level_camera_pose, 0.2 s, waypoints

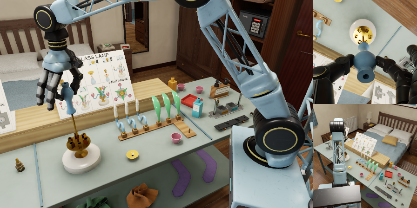R -341 436 759, -2 100 -3, -53 -4 -84, 36, tips 0 -31 175, 30 95 176, 0 28 177, -30 94 177. Base. Camera 1651, 1 54 84, 100 -1 0
R415609440498600497447496416036t500500500i500500500m500500500r500500500 B500500500

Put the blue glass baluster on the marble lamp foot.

R415610440498600497447496416021t500519494m500470489
